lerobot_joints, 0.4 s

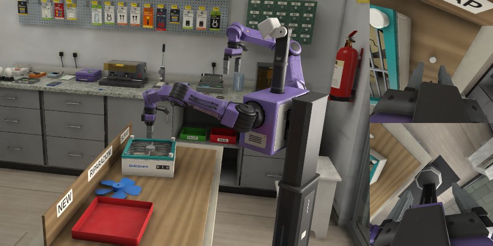R joints 154 34 65 94 96 128 -171, 407 -120 450, 0 0 -100, 0 -100 0, 94. L joints 109 25 49 61 -34 -85 90, 648 248 105, 1 0 -100, 65 -76 1, 36. Torso joints 722. Base. Camera -708 1564 787, 62 -73 -31, -75 -66 5
{"right_j1.pos": 154.1, "right_j2.pos": 34.2, "right_j3.pos": 65.3, "right_j4.pos": 94.2, "right_j5.pos": 96.0, "right_j6.pos": 127.6, "right_j7.pos": -171.3, "right_grip.pos": 100, "left_j1.pos": 108.9, "left_j2.pos": 24.8, "left_j3.pos": 49.2, "left_j4.pos": 61.0, "left_j5.pos": -34.1, "left_j6.pos": -84.9, "left_j7.pos": 89.9, "left_grip.pos": 39, "t1.pos": 721.7, "forward.pos": 0.0, "left.pos": 0.0, "turn_left.pos": 0.0}

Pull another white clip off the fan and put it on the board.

{"right_j1.pos": 154.1, "right_j2.pos": 34.1, "right_j3.pos": 65.3, "right_j4.pos": 94.1, "right_j5.pos": 96.0, "right_j6.pos": 127.6, "right_j7.pos": -171.3, "right_grip.pos": 100, "left_j1.pos": 114.0, "left_j2.pos": 31.2, "left_j3.pos": 50.1, "left_j4.pos": 56.4, "left_j5.pos": -29.4, "left_j6.pos": -96.4, "left_j7.pos": 85.0, "left_grip.pos": 39, "t1.pos": 721.5, "forward.pos": 0.0, "left.pos": 0.0, "turn_left.pos": 0.0}
